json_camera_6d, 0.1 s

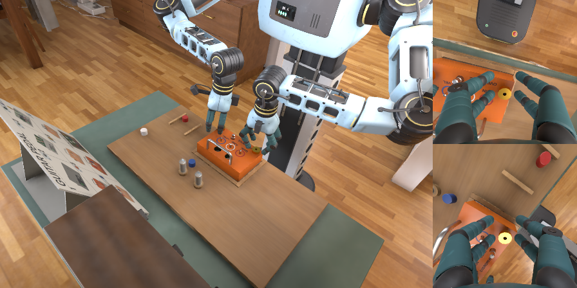R -2 -63 877, -13 69 71, 17 -69 70, 34, tips 19 -25 131, 19 25 131, -19 25 131, -19 -25 131. L 127 0 823, 0 65 76, 88 36 -31, 33, tips 19 25 131, 19 -25 131, -19 -25 131, -19 24 131. Base. Camera 665, 5 -71 -71
{"right": {"position": [-0.002, -0.063, 0.877], "rotation": [-0.977, -0.213, 0.022, 0.168, -0.693, 0.701], "gripper": 0.034, "thumb": [0.019, -0.025, 0.131], "index": [0.019, 0.025, 0.131], "middle": [-0.019, 0.025, 0.131], "ring": [-0.019, -0.025, 0.131]}, "left": {"position": [0.127, 0.000, 0.823], "rotation": [0.479, -0.662, 0.576, 0.878, 0.365, -0.310], "gripper": 0.033, "thumb": [0.019, 0.025, 0.131], "index": [0.019, -0.025, 0.131], "middle": [-0.019, -0.025, 0.131], "ring": [-0.019, 0.024, 0.131]}, "base": [0.000, 0.000, 0.000]}

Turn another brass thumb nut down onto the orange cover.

{"right": {"position": [0.000, -0.054, 0.869], "rotation": [-0.879, 0.227, -0.419, -0.459, -0.643, 0.613], "gripper": 0.027, "thumb": [0.019, -0.020, 0.131], "index": [0.019, 0.020, 0.131], "middle": [-0.019, 0.020, 0.131], "ring": [-0.019, -0.021, 0.131]}, "left": {"position": [0.117, -0.001, 0.825], "rotation": [-0.142, -0.765, 0.628, 0.988, -0.068, 0.141], "gripper": 0.025, "thumb": [0.019, 0.019, 0.131], "index": [0.019, -0.019, 0.131], "middle": [-0.019, -0.021, 0.132], "ring": [-0.019, 0.020, 0.132]}, "base": [0.000, 0.000, 0.000]}
